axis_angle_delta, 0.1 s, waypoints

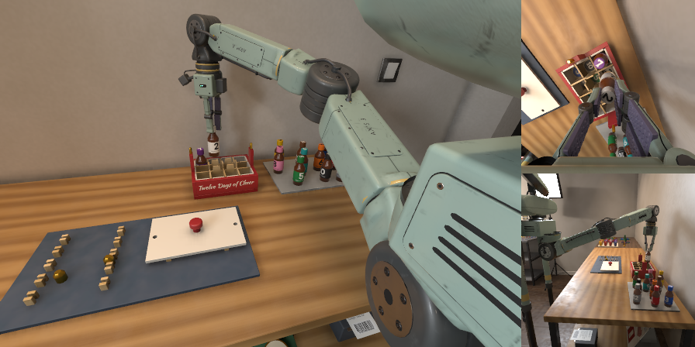R 839 177 182, 0 0 -100, 90 -44 0, 20. Base. Camera 131 222 418, 83 -24 -50, -26 -97 3

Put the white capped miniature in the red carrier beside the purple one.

position: 0.1 0.1 -1.5; rotation: -0.94 0.31 -0.13 0.2; gripper: 1.0
base: 0.0 0.0 0.0
